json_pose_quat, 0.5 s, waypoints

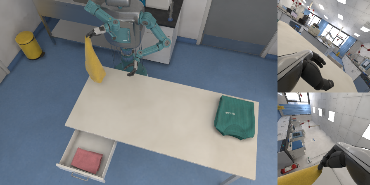R 531 -84 1411, 31 -81 -50, 66 -19 73, 0, tips 2 55 120, 19 32 117, 11 59 128. L 468 162 971, 68 -70 -21, -72 -69 0, 55, tips 15 -12 124, 21 -82 125, 4 -82 125. Base. Camera 1640 665 2678, -49 -17 -85, -27 96 -3
{"right": {"position": [0.531, -0.084, 1.411], "rotation": [0.499, 0.771, 0.393, -0.053], "gripper": 0.000, "thumb": [0.002, 0.055, 0.120], "index": [0.019, 0.032, 0.117], "middle": [0.011, 0.059, 0.128]}, "left": {"position": [0.468, 0.162, 0.971], "rotation": [0.246, 0.716, -0.304, 0.578], "gripper": 0.055, "thumb": [0.015, -0.012, 0.124], "index": [0.021, -0.082, 0.125], "middle": [0.004, -0.082, 0.125]}, "base": [0.000, 0.000, 0.000]}

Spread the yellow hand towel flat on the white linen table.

{"right": {"position": [0.530, -0.084, 1.412], "rotation": [0.498, 0.771, 0.394, -0.053], "thumb": [0.019, 0.081, 0.106], "index": [0.018, 0.028, 0.114], "middle": [0.005, 0.039, 0.118]}, "left": {"position": [0.467, 0.162, 0.970]}, "base": [0.000, -0.001, 0.000]}
